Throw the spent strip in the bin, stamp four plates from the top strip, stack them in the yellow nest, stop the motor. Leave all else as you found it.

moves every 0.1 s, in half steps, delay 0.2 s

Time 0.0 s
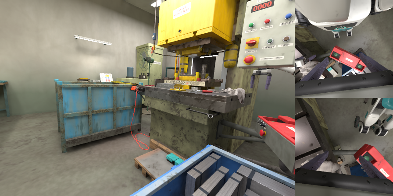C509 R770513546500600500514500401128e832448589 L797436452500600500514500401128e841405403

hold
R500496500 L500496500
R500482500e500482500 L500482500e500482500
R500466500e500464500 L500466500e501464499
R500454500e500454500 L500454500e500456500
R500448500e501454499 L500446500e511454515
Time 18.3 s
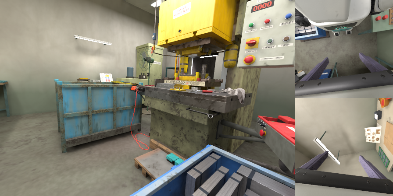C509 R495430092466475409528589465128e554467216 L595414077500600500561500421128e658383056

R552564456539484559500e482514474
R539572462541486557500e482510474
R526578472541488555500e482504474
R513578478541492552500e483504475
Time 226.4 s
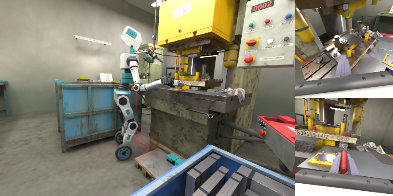C509 R594514571579514560560500420023e480526569 L557442714584554498498500400000e447407768

R547498466500536497500e513506539 L514560579495490491507
R546498467500536500500e518504541 L520550568489494488518
R546498467500536500500e520502541 L529522533481500482500
R543502467500534500500e523500541 L536492498476506479527
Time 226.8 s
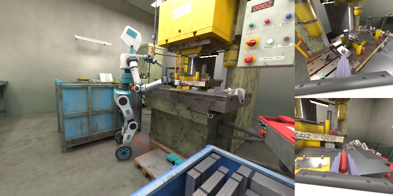C509 R604513563592514536537500407023e481528576 L559456732587550503505499400000e442419778

R541520471500530500500 L537472472474510477500
R538538479500524500500 L535466464474512477522
R532550490500516500500 L528466462474514477500
R524550494500510500500 L522466464473516479500
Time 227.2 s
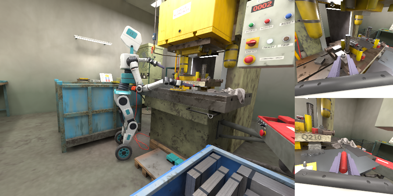C509 R614515556598514512512500401023e486528585 L566457734593537493500482402031e442428782

R513542496 L517468466474516480500
R504528499500502500500 L515470465475518482500
R500514500 L509472468474520483500
R499502501499500499522 L503476470473522484500
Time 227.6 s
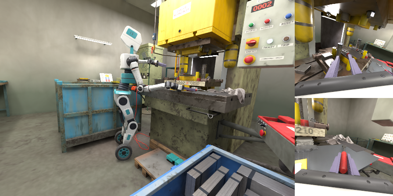C509 R619525555599514504504500400023e487528588 L571449726595519477485464408036e445435783

R499502501500500500500 L497482473474522486500
L492488473475524490500
L489492472476526494500
R497496500 L487494474478528496500
